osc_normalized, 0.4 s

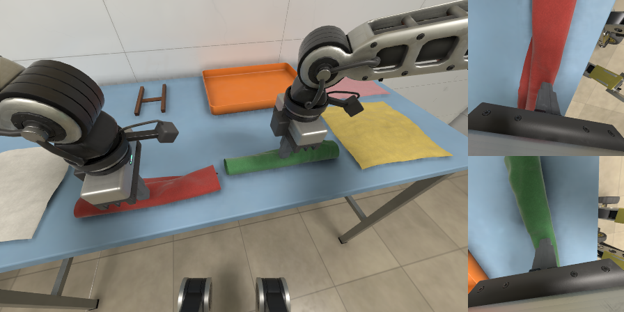R 396 -115 41, 10 2 -99, -97 -22 -10, 0. L 292 176 39, 10 3 -99, -97 -22 -10, 0. Base. Head 0 49. Camera 118 0 344, 66 0 -75, 0 -100 0

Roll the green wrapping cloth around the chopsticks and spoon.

[-0.005, -0.001, -0.060, 0.000, 0.000, 0.000, 0.93, -0.008, 0.000, -0.053, 0.000, 0.000, 0.000, 0.94, 0.000, 0.000, 0.000, 0.000, 0.000]
